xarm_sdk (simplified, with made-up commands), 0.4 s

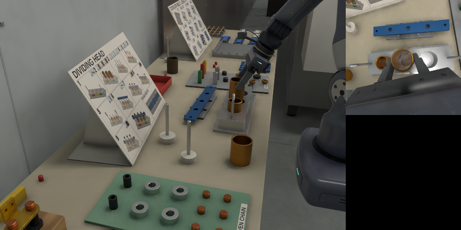R 373 -234 116, 49 8 -87, 17 -99 0, 51. Base. Camera 284 873 551, 25 -85 -46, -96 -28 -1
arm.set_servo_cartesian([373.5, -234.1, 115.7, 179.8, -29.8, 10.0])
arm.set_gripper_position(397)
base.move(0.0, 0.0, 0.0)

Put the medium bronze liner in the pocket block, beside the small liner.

arm.set_servo_cartesian([369.7, -235.9, 87.9, 180.2, -29.5, 9.8])
arm.set_gripper_position(322)
